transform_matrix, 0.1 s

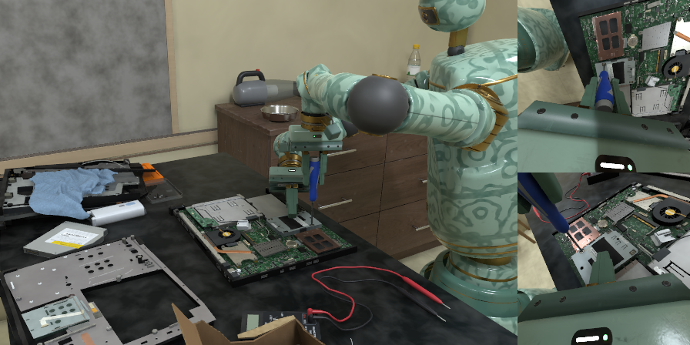R 482 212 35, -21 83 -52, 97 24 0, 0. L 433 232 133, -1 0 -100, 94 33 -1, 24. Camera 288 1239 532, 24 -90 -36, -96 -26 1
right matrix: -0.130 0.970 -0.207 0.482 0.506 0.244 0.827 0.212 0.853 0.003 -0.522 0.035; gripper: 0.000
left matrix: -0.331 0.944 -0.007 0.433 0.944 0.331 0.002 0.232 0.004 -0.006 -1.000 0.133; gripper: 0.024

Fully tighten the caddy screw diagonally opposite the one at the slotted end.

right matrix: -0.129 0.970 -0.207 0.483 0.515 0.244 0.822 0.212 0.848 -0.001 -0.530 0.031
left matrix: -0.155 0.988 -0.012 0.432 0.988 0.155 -0.009 0.233 -0.007 -0.014 -1.000 0.129; gripper: 0.000
